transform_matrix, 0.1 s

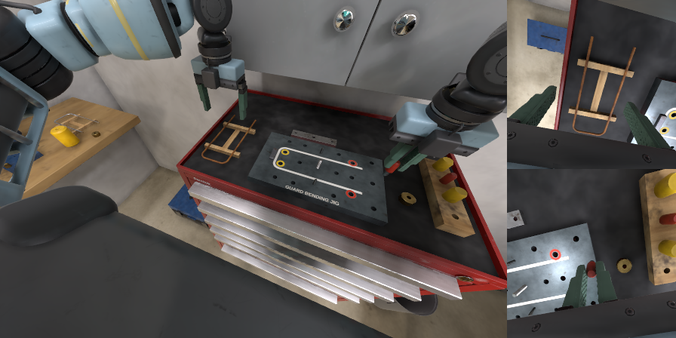R 516 -165 76, 12 0 -99, -2 -100 0, 15. L 547 256 88, 0 0 -100, -2 -100 0, 100. Base. Camera 186 28 343, 59 23 -77, 37 -93 0
right matrix: 0.993 -0.018 0.117 0.516 -0.018 -1.000 -0.004 -0.165 0.117 0.002 -0.993 0.076; gripper: 0.015
left matrix: 1.000 -0.016 0.002 0.547 -0.016 -1.000 0.000 0.256 0.002 0.000 -1.000 0.088; gripper: 0.100
base: 0.000 0.000 0.000

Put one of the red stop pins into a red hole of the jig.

right matrix: 0.992 -0.016 0.122 0.532 -0.016 -1.000 -0.001 -0.125 0.122 -0.001 -0.993 0.073; gripper: 0.000
left matrix: 1.000 -0.016 0.002 0.547 -0.016 -1.000 -0.001 0.256 0.002 0.001 -1.000 0.087
